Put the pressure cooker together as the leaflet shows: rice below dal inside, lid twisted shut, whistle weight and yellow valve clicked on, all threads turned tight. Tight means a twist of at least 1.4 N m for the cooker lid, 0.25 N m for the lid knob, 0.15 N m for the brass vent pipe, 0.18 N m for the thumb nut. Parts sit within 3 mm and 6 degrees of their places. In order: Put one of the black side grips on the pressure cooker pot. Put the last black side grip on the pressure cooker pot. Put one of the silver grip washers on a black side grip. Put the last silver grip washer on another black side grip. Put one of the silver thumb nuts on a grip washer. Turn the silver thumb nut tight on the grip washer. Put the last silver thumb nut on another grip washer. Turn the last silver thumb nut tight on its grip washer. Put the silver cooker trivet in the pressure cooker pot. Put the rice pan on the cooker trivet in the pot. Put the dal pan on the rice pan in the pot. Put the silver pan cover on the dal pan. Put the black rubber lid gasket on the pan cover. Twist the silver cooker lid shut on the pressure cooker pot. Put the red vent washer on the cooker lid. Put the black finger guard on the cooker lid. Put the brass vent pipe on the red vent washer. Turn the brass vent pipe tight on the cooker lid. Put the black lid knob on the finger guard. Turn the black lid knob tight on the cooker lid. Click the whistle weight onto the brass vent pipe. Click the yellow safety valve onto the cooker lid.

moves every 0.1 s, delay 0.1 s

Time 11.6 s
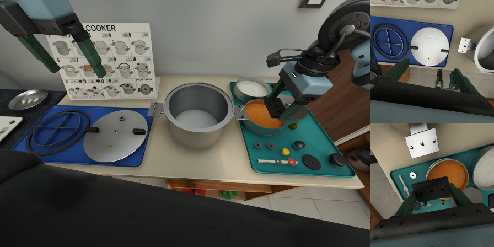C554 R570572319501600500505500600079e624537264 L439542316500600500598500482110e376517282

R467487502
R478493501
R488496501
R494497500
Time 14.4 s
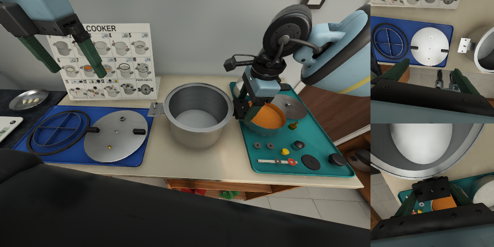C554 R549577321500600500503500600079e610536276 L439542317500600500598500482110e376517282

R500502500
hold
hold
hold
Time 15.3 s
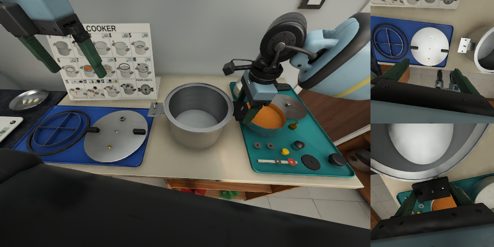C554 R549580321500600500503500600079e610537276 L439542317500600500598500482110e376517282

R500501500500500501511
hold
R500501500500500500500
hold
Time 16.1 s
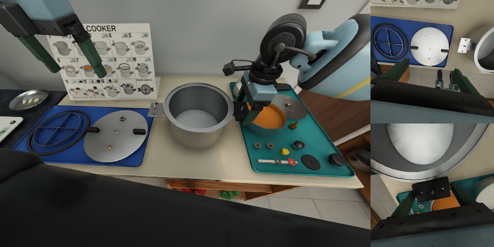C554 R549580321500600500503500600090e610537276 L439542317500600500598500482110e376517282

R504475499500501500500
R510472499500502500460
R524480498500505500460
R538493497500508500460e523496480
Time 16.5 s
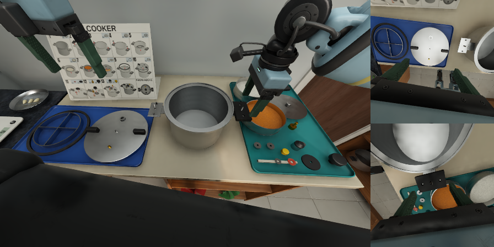C554 R552570321500600500505500600075e611533275 L439542317500600500598500482110e376517282

R551502496500511500460e530502473
R559506495500513500469e531504469
R563507495500513500500
R561507495500513500500
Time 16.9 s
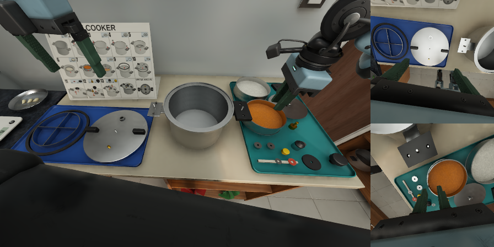C554 R575570319500600500522500598022e623533264 L439541316500600500598500482110e376517282

R557508495499512500500
R550506496500510499500
R537504498500508499500
R522503498500505499500
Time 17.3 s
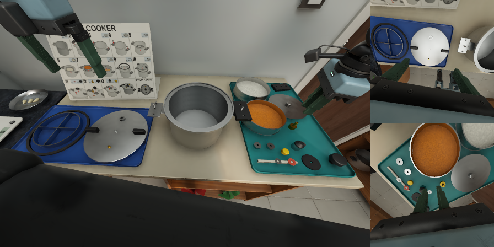C554 R598573317500600500538500593022e632536252 L439542317500600500598500482110e376517282

R510501499
hold
R500500500500500500500
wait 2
B500498503
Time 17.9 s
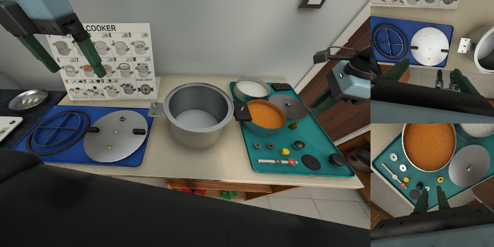C554 R602574317500600500540500592022e634536249 L439542317500600500598500482110e376517282

B499494508
B498489515
B497484520
B497480526
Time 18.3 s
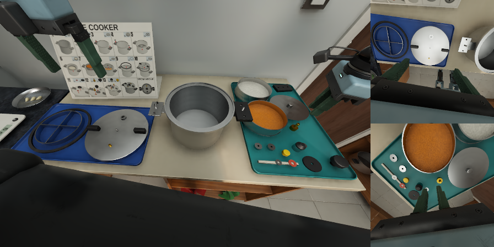C554 R602574317500600500540500592022e634536249 L439542317500600500598500482110e376517282

B497477531
B497473536
B496470540
B496467543
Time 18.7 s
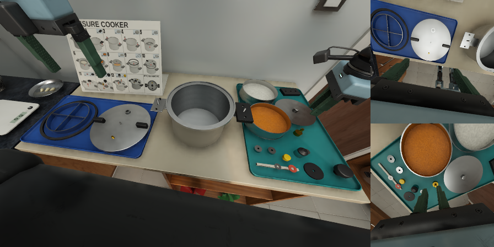C554 R602574317500600500540500592022e634536249 L439542317500600500598500482110e376517282

B495465547
B495464548
B495462551
B496462551
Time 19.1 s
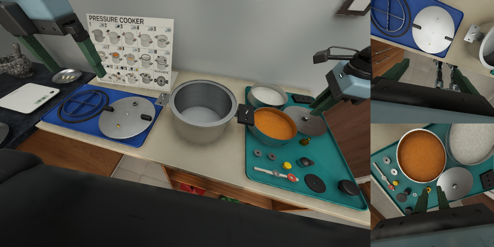C554 R602574317500600500540500592022e634537249 L439542317500600500598500482110e376517282

B496462551
B495462550
B495462550
R500500500 B496464548
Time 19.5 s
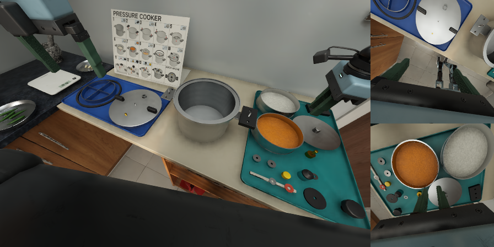C554 R602574317500600500540500592022e634536249 L439542317500600500598500482110e376517282

B496467544
B496469541
B496472538
B496475533
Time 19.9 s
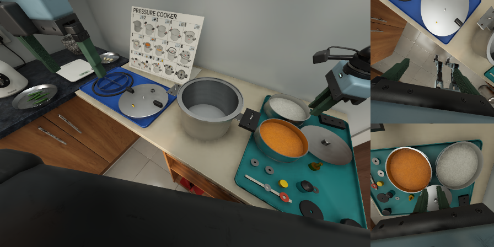C554 R602574317500600500540500592022e634536249 L439542317500600500598500482110e376517282

B497479528
B498483523
B498487517
B498492511
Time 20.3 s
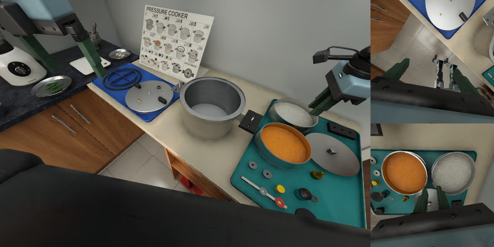C554 R602574317500600500540500592022e633537249 L439542317500600500598500482110e376517282

hold
hold
hold
hold
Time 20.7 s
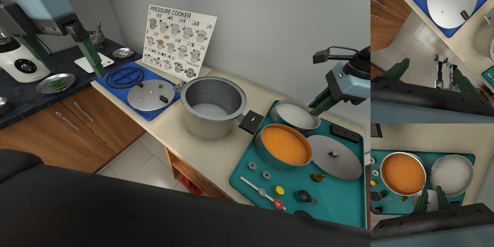C554 R602574317500600500540500592022e634537249 L439542317500600500598500482110e376517282

hold
hold
hold
hold
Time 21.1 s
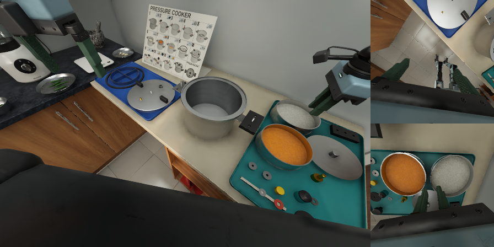C554 R602574317500600500540500592022e634537249 L439542317500600500598500482110e376517282

R502496500
R506493500500501500500
R516498499500504500500
R527508498500506500500
R541517498500509500500
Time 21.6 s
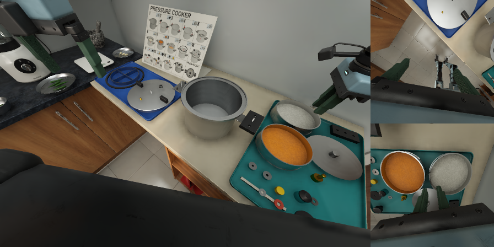C554 R605572317500600500542500591022e634536248 L439542317500600500598500482110e376517282

R551521498500510500500
R556523497500512500500
R557525497500512500500
R557525497500512499500
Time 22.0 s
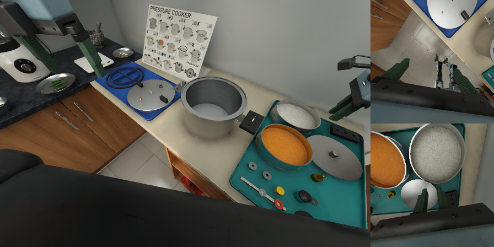C554 R625581316500600500555500583022e638540241 L439542317500600500598500482110e376517282

R554523497500511499500
R545519497500509500500
R533513498500507500500e500500500
R521508500501505499500
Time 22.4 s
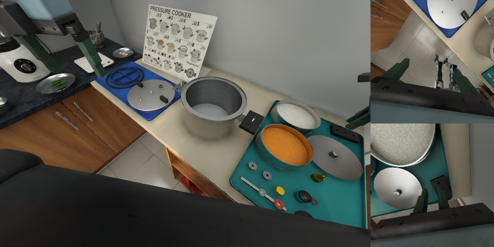C554 R647590314499600499568501573022e639543238 L439542317500600500598500482110e376517282

R511504501
R505503500500501500500
R502501500
hold
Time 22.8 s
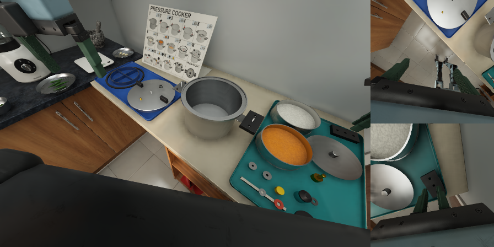C554 R653593314500600500572500570022e639543239 L439542317500600500598500482110e376517282

R500500500
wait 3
R501502500500507500500
R502504500500514500500
R503507500500517500500
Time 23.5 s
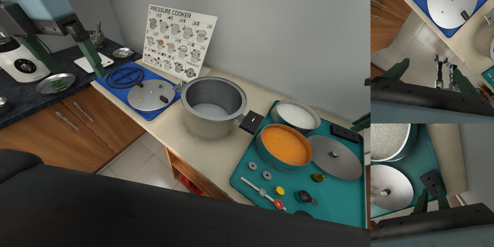C554 R654593314500600500574500567022e639543239 L439542317500600500598500482110e376517282

R502509500500515500500
R501511500500510500500
R501511500
R500511499
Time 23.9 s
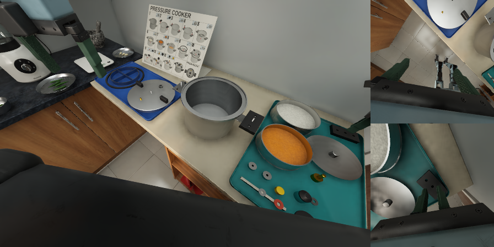C554 R655597314500600500587500550022e639544239 L439542317500600500598500482110e376517282

R500510500
R500509500
R500507500
R500505500
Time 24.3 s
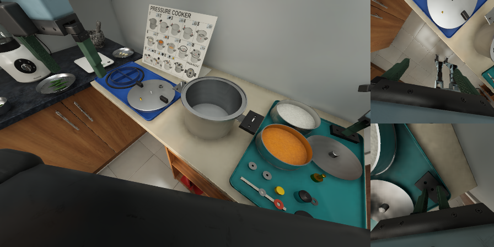C554 R655601314500600500587500550022e639546239 L439542317500600500598500482110e376517282

hold
hold
hold
R497502500
R494502499
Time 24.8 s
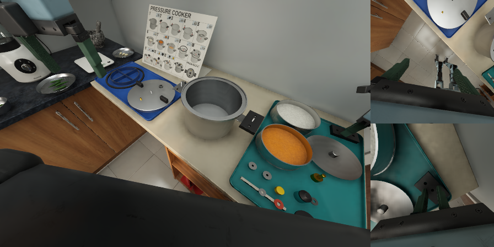C554 R655602314500600500587500550022e639546239 L439542317500600500598500482110e376517282

R491502499
R491502499
R491502499
R493502499
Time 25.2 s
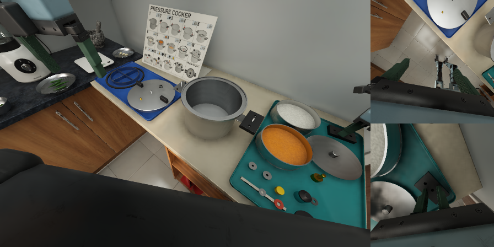C554 R651602314500600500587500550022e639546238 L439542317500600500598500482110e376517282

R495502500
hold
R499502500
hold
hold
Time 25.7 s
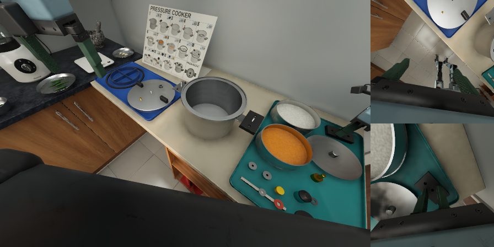C554 R649602314500600500587500550022e639546237 L439542317500600500598500482110e376517282

R499495500500502500500
R499488499500505500540
R498484498501517500540
R497485496501530500540
R497490495500539500540
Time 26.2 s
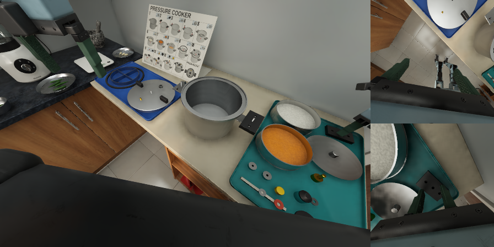C554 R649598313500600500592500539046e639545237 L439542317500600500598500482110e376517282

R497495496500543500533e501497496
R499497500500543500500e500496499
R502497503501539500500
R503499504500529500500
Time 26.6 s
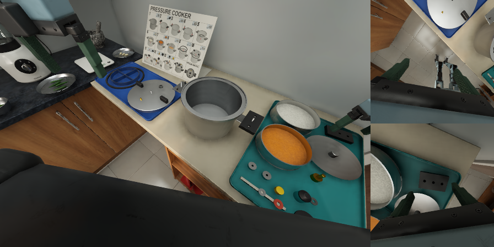C554 R648595312500600500598500480094e640544235 L439542317500600500598500482110e376517282

R503498504500518500500
R502500502500510500500
R501500501500505500500
hold
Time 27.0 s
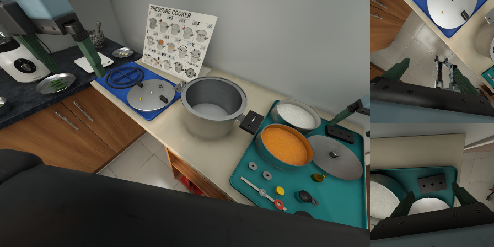C554 R649594313500600500587499451094e639544237 L439541316500600500598500482110e376517282

hold
hold
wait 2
R501506500
R501512500
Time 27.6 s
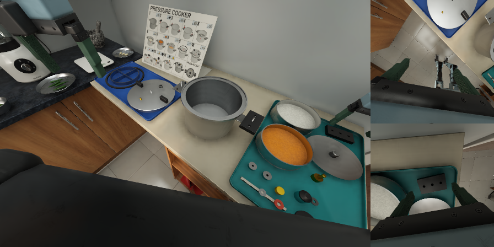C554 R649594313500600500586499449094e639544237 L439542316500600500598500482110e376517282

R501519500
R500522501501500501500
R500518501
R500511500500500500500
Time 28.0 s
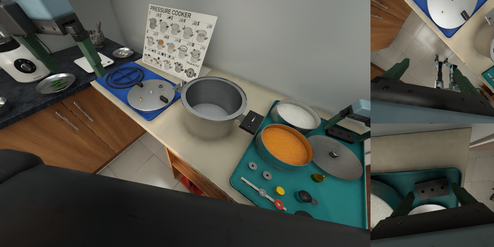C554 R649603313500600500586500449094e639546237 L439542316500600500598500482110e376517282

R500505500
R500503500
hold
hold
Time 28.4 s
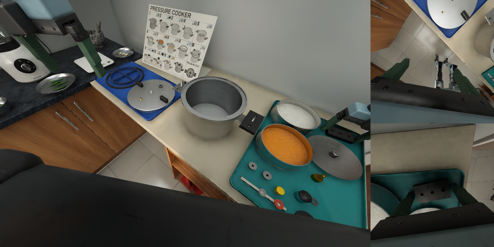C554 R649605313500600500586500449094e639547237 L439542316500600500598500482110e376517282

hold
R500500500500500500460
R500500500500500500460
R500500500500500500460
R500500500500500500490
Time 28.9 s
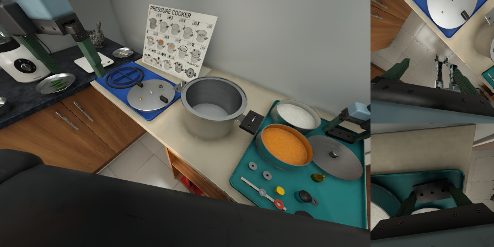C554 R649605313500600500586500449079e639547237 L439542316500600500598500482110e376517282

R500500500500500500490
R500500500500500500490
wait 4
R500493500
R499484500
R494471501500497500500
R487461503500494500500
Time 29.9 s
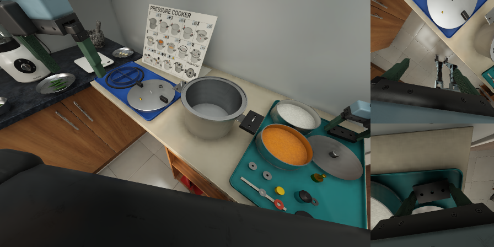C554 R649602313500600500586500449079e639546237 L439542316500600500598500482110e376517282

R474460507500488500500
R462467510500482500500e496487511
R452472513500478500500
R447474513500476500500
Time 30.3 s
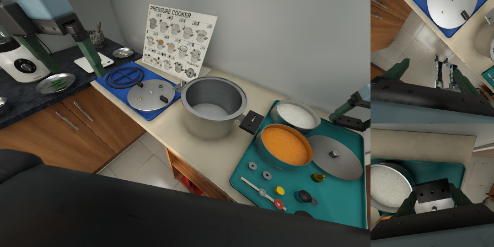C554 R639586316500600500594500465079e638541240 L439542317500600500598500482110e376517282

R445475514499475500500
R445475514499474500500
R445475514500474500500
R447477513500475500500
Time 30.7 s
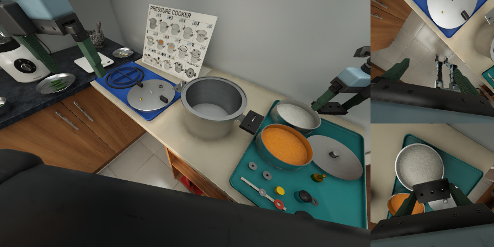C554 R616575322500600500600500501079e634538249 L439542316500600500598500482110e376517282

R451478512500477500500e482488525
R458481511500481500500e482488523
R470486508500486501500e486486516
R482492505500491501500e492486507
